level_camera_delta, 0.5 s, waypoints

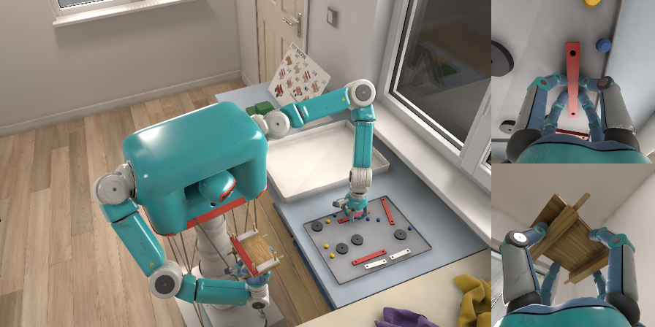R -33 900 591, 0 -100 1, 48 -1 -88, 93, tips 0 -53 123, 39 0 123, 0 53 123, -41 0 124. L 345 1186 949, 1 100 0, -91 0 42, 24, tips 0 19 124, 19 0 124, 0 -19 124, -19 0 124. Base. Camera 1203, -4 68 73, 100 6 0

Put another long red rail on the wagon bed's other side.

R501500499500500500486t500541491i451504470m500445480r550504471 L500465495500501500482t500490495i487500494m500514493r514500493 B500500500
